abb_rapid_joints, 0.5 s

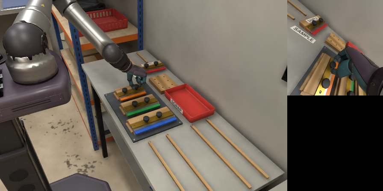R joints -66 78 -52 123 151 41 -92, 467 101 905, 0 0 -100, 100 0 0, 11, tips 13 28 124, 17 62 125, 7 45 69, -10 42 62, -21 41 56. Torso joints 837. Base. Camera 76 -731 1552, 36 71 -61, 89 -46 0
MoveAbsJ [-66.3,77.5,-52.5,123.0,150.7,40.7,-92.1], vmax, fine, tool0;
g_MoveTo 10.8;
Set_thumb [12.7,27.7,124.4];
Set_index [17.4,61.7,125.0];
Set_middle [6.9,45.2,69.3];
Set_ring [-10.0,41.8,62.3];
Set_little [-21.2,40.9,55.7];
Set_torso [837.0];
Set_base [0.0,0.0,0.0];

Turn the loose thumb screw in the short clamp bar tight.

MoveAbsJ [-66.3,77.6,-52.4,122.9,150.7,40.6,-92.0], vmax, fine, tool0;
g_MoveTo 18.4;
Set_thumb [9.1,23.6,124.5];
Set_index [22.2,66.7,124.9];
Set_middle [6.9,45.1,68.9];
Set_ring [-10.0,41.8,61.9];
Set_little [-21.3,40.9,55.3];
